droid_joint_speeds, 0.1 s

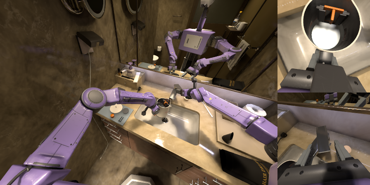R joints 84 52 86 83 48 36 28, 734 -267 966, 79 19 -57, 24 -97 0, 65. L joints 99 1 52 67 -56 -41 17, 601 -72 841, 25 -33 -91, -79 -62 0, 29. Torso joints 750. Base. Head 7 43. Camera 134 10 1471, 73 9 -68, 12 -99 0

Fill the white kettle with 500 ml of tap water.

[0.18, 0.38, 0.01, 0.54, -0.06, 0.26, 0.00, 0.31, 0.34, 0.39, -0.16, 0.59, -0.12, 0.19, 0.12, 1.00, -0.024, 0.000, 0.000, 0.00, 0.00, 0.00]
